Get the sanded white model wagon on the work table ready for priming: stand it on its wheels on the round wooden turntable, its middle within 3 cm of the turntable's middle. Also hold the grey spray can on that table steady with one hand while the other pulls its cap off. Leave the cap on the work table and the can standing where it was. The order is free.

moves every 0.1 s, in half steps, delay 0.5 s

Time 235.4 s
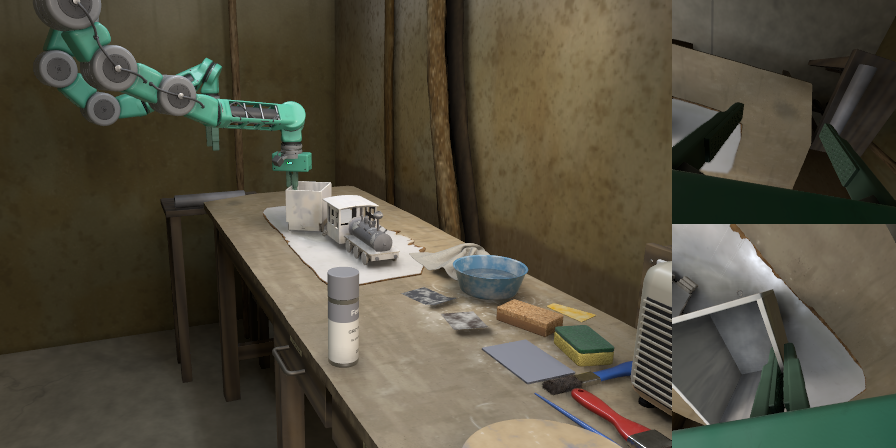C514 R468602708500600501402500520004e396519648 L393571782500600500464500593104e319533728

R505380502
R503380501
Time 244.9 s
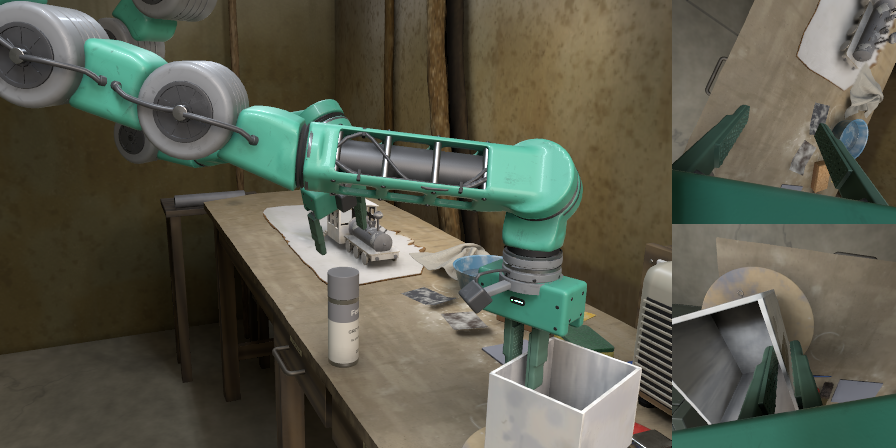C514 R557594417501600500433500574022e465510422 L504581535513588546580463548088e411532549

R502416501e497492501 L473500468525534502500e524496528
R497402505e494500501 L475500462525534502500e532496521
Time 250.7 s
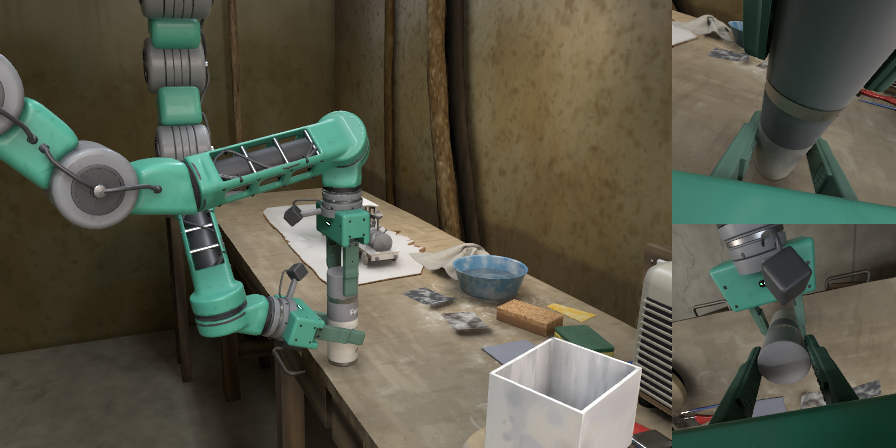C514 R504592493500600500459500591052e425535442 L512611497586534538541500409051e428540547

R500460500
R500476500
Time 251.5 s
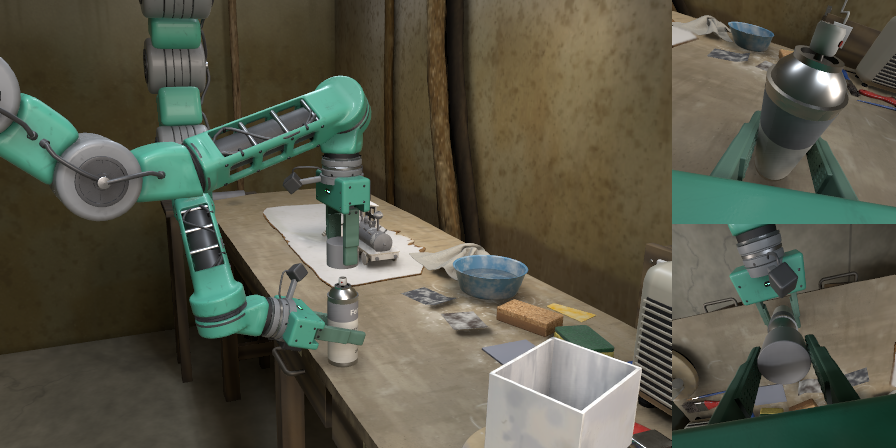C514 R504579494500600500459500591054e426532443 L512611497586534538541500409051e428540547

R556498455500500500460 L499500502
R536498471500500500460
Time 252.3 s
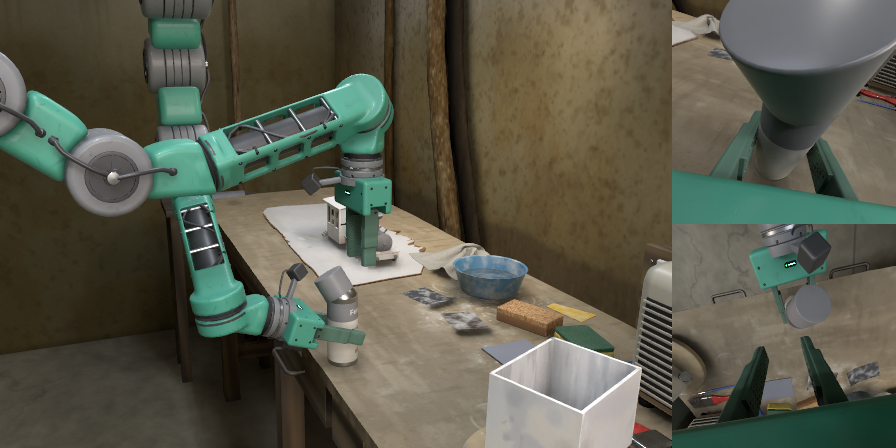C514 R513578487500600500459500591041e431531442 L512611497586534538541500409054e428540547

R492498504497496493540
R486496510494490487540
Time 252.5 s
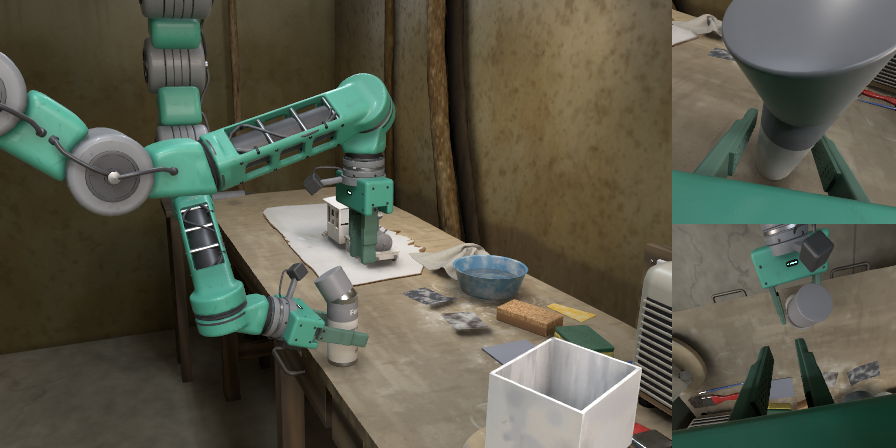C514 R512578487500600500459500591025e431531442 L512611497586534538541500409071e428540547

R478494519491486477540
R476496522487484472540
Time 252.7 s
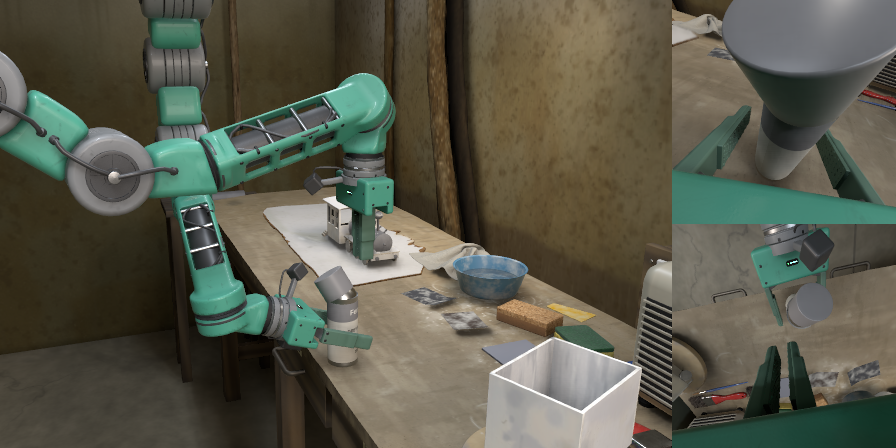C514 R513578487500600500459500591007e431531442 L512611497586534538541500409085e428540547

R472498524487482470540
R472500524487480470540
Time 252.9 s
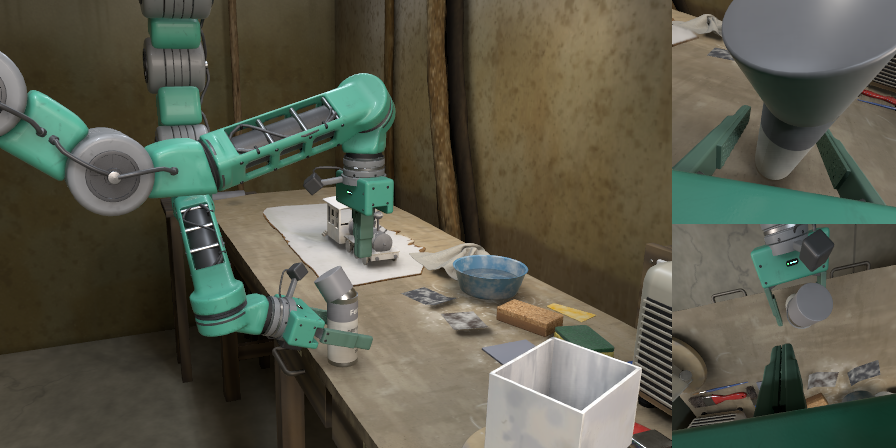C514 R513578487500600500459500591000e431531442 L512611497586535538541500409085e428540547

R472504524488480468540
R473506526488482468540
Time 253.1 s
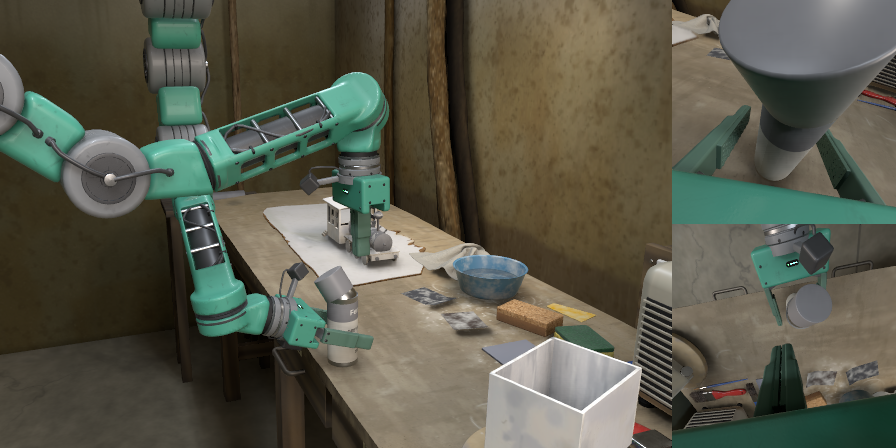C514 R511578488504600499456503590000e428532442 L512611497586534538541500409085e428540547

R473510526487482470540
R476510525488482471534
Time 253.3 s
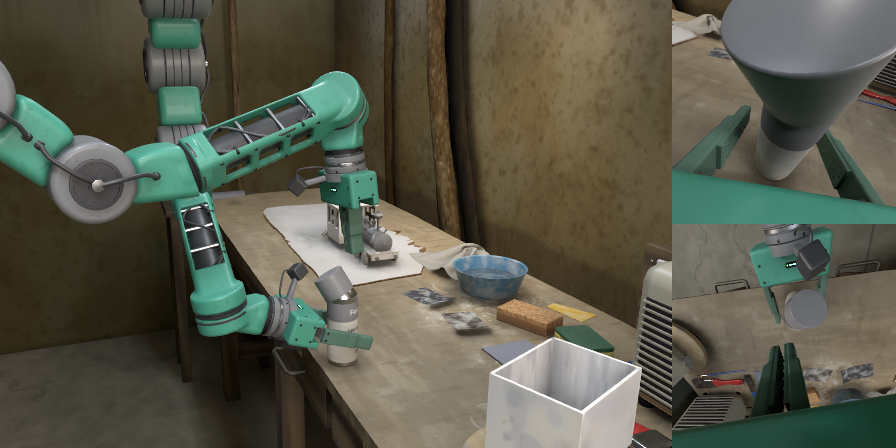C514 R509577490513599495452511587008e424533442 L512611497586535538541500409085e428540547

R481510518491486477500
R487508513494490484500
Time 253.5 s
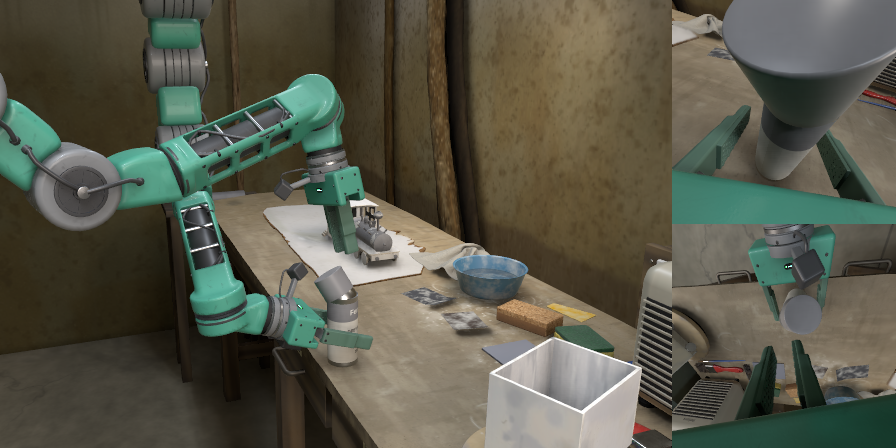C514 R506577492524597492448520583026e418535440 L512611497586535538541500409085e428540547

R496504507497494491500
R499502502
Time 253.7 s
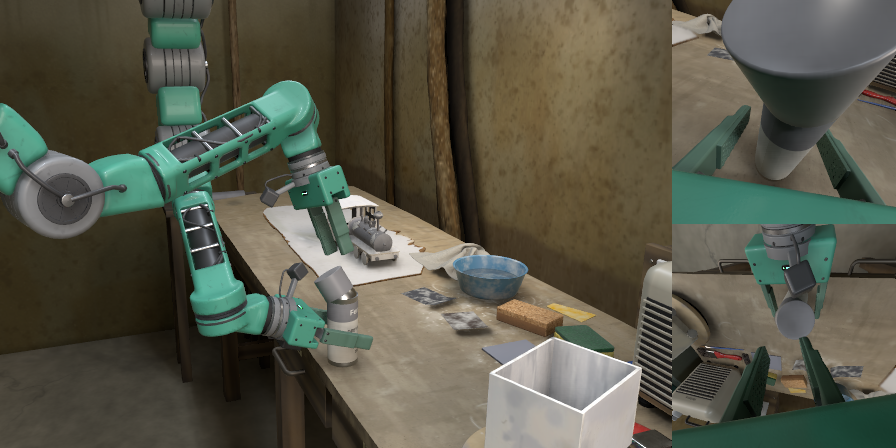C514 R504578495535593490446529579044e413537438 L512611497586535538541500409085e428540547

R500500500
hold
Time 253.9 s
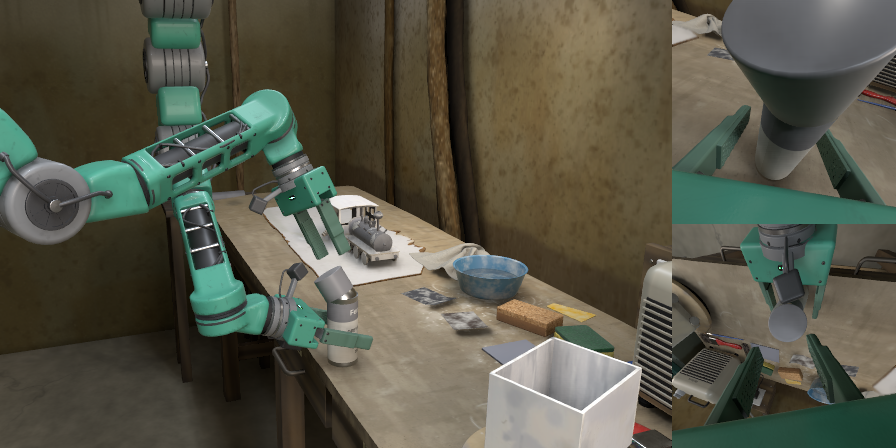C514 R501578497545589488444538574062e409539436 L512611497586535538541500409085e428540547

hold
R506518494 L500500500500500500483
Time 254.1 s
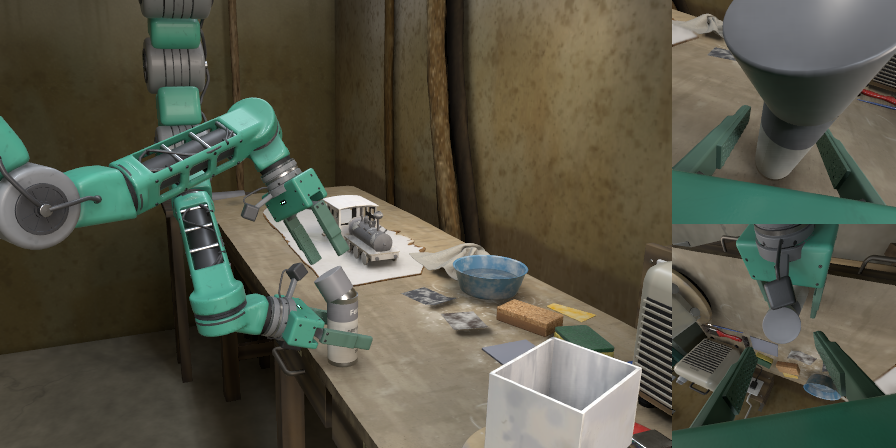C514 R500579499551585488444543571078e407539435 L512611497586535538541500409085e428540547

R512536486
R516552479499502502500
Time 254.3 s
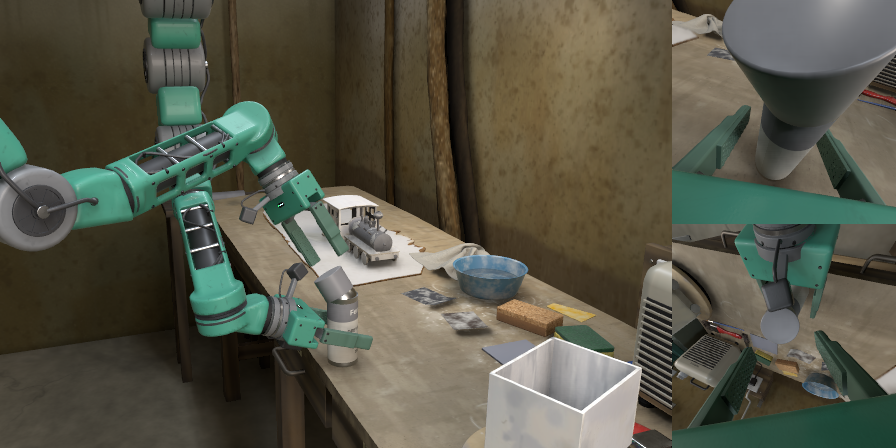C514 R499580499553584488444545570078e407540434 L512611497586535538541500409085e428540547

R516554479499502502496
R514548483
R510538485
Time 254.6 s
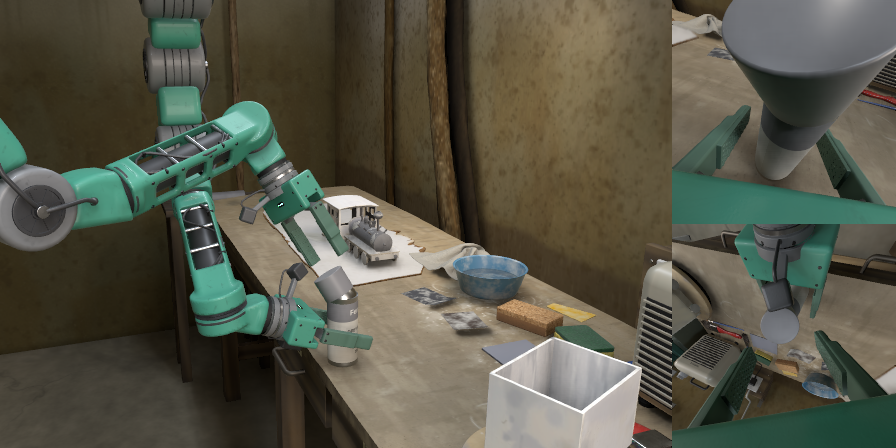C514 R499579499552584488444545570078e407540434 L512611497586534538541500409085e428540547

R507520490
hold
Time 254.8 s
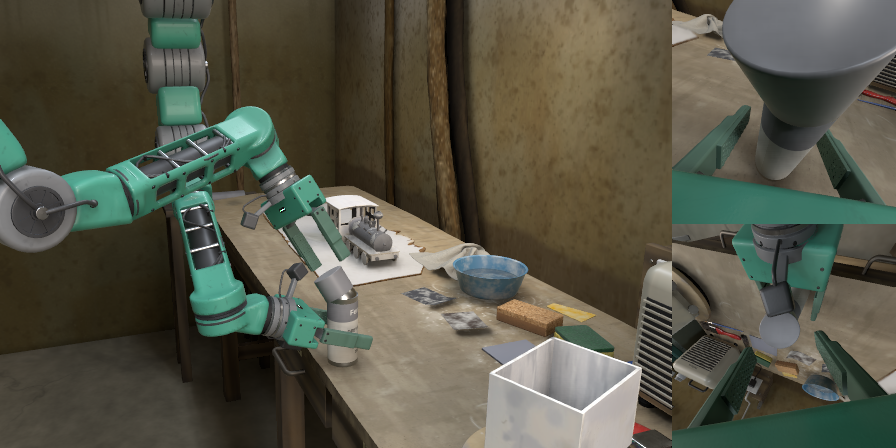C514 R500583498552584488444545570078e406540434 L512611497586534538541500409085e428540547

hold
R499500502500500500460 L500500500500500500460
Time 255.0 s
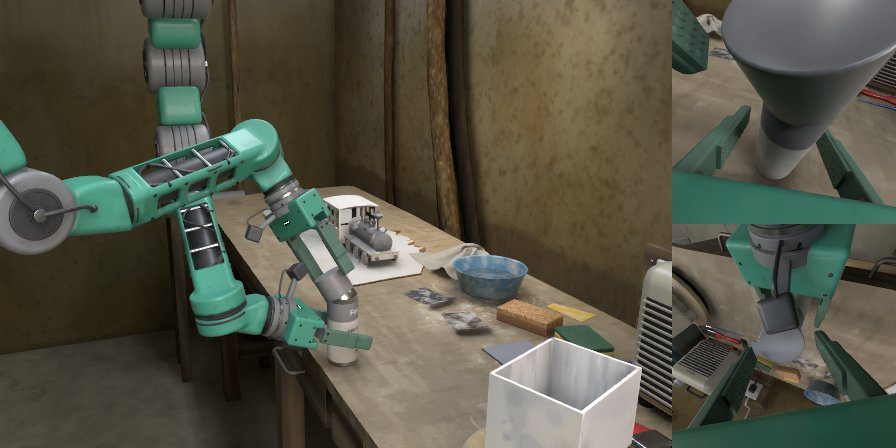C514 R502588496552585487444545570078e407541434 L512611497586534538541500409084e428540547

R499500502500500500460 L500500500500500500460
R500500500500500500460 L500500500500500500460
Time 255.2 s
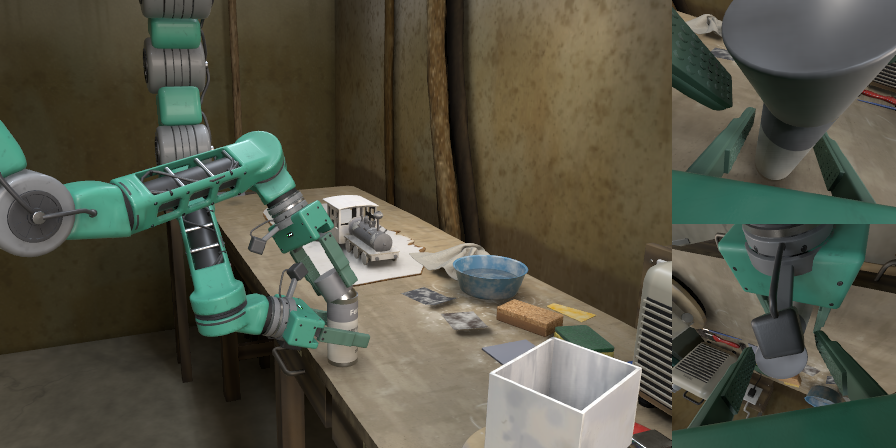C514 R503592494552585487444545570078e406541433 L512611497586534538541500409068e428540547

R500500500500500500460
R500500500500500500460
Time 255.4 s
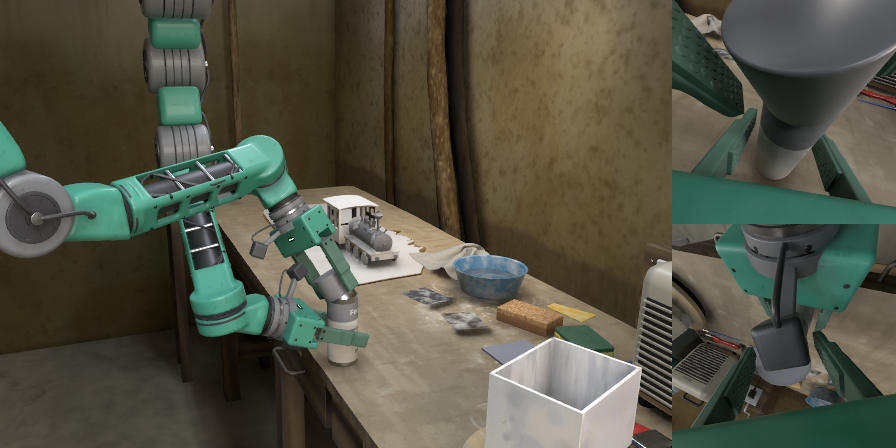C514 R504593494552585487444545570074e406541433 L512611497586534538541500409068e428540547

R500500500500500500490 L500500500500500500460
R500500500500500500490 L500500500500500500460
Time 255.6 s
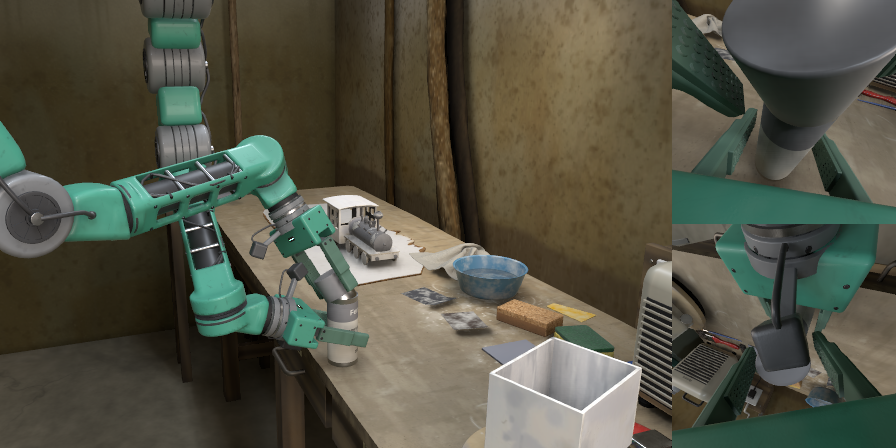C514 R504593494552585487444545570069e406541433 L512611497586534538541500409068e428540547

R500500500500500500490 L500500500500500500460
L500500500500500500490
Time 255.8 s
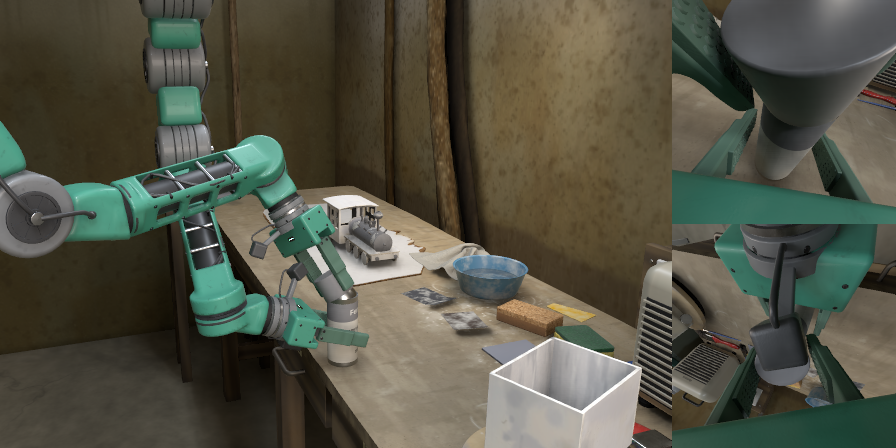C514 R504593494552585487444545570054e406541433 L512611497586534538541500409068e428540547

L500500500500500500490
L500500500500500500490
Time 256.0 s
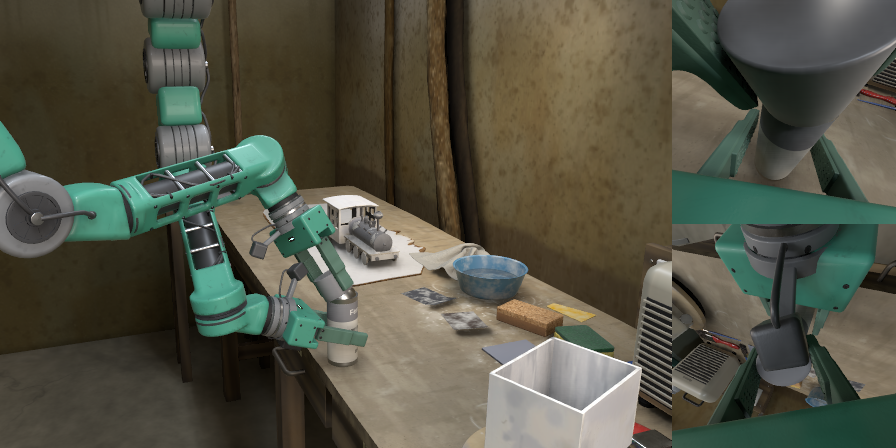C514 R504593494552585487444545570053e406541433 L512611497586534538541500409059e428540547

hold
hold
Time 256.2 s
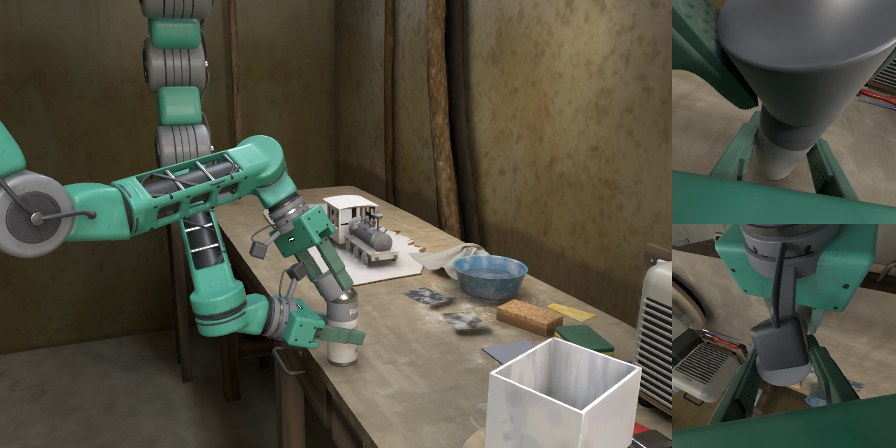C514 R504593494552585487444545570053e406541433 L512611497586535538541500409052e428540547

hold
hold
